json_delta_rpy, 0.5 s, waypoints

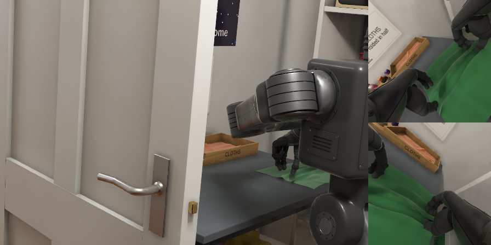R 527 -376 29, -1 0 -100, 98 19 -1, 20, tips 15 30 124, 23 64 125, 6 65 125, -10 40 66, -21 39 60. L 477 -198 35, -1 0 -100, -100 2 1, 38, tips 15 -20 124, 24 -73 126, 6 -72 126, -10 -40 66, -21 -39 60. Base. Camera -929 1049 537, 84 -50 -20, -50 -86 8

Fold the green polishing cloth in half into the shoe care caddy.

{"right": {"position": {"x": 4.7, "y": 2.0, "z": -0.4}, "rotation": {"roll": -0.1, "pitch": -0.3, "yaw": 0.0}, "grip": 0.22, "thumb": {"thumb_x": -0.1, "thumb_y": -1.1, "thumb_z": 0.4}, "index": {"index_x": 0.5, "index_y": 0.0, "index_z": 0.6}, "middle": {"middle_x": 0.0, "middle_y": 1.0, "middle_z": 0.3}, "ring": {"ring_x": 0.0, "ring_y": 0.0, "ring_z": 1.0}, "little": {"little_x": 0.0, "little_y": 0.0, "little_z": 0.2}}, "left": {"position": {"x": 6.4, "y": 0.6, "z": -0.1}, "rotation": {"roll": 0.0, "pitch": -0.3, "yaw": 0.0}, "grip": 0.37, "thumb": {"thumb_x": 0.0, "thumb_y": -2.0, "thumb_z": -0.1}, "index": {"index_x": 0.0, "index_y": 1.0, "index_z": 0.0}, "middle": {"middle_x": 0.0, "middle_y": 1.0, "middle_z": 0.0}, "ring": {"ring_x": -1.0, "ring_y": 0.0, "ring_z": 0.0}, "little": {"little_x": 0.5, "little_y": 0.6, "little_z": -0.3}}}
